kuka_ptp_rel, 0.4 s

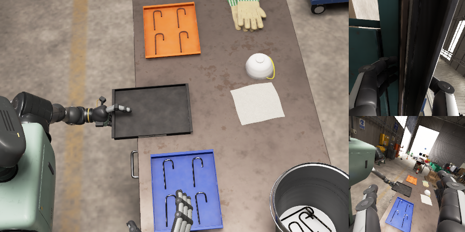R joints 58 56 -16 107 -65 59 140, 438 -153 576, -20 98 -7, 89 21 41, 126, tips 0 -75 145, 23 74 147, 0 74 147, -23 74 147. L joints -43 22 30 79 -18 52 -158, 311 538 4, 100 -8 1, -1 0 100, 40, tips 0 30 145, 23 -28 146, 0 -28 146, -23 -28 146. Torso joints 791. Camera 502 -667 1738, 0 56 -83, 100 -7 -5

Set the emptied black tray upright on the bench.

R: PTP_REL {A1 -0.05, A2 0.02, A3 0.07, A4 0.06, A5 0.02, A6 0.00, A7 0.05}
L: PTP_REL {A1 -3.29, A2 -0.45, A3 1.50, A4 3.68, A5 -0.11, A6 -3.08, A7 1.02}
L: GRIP(40.8)
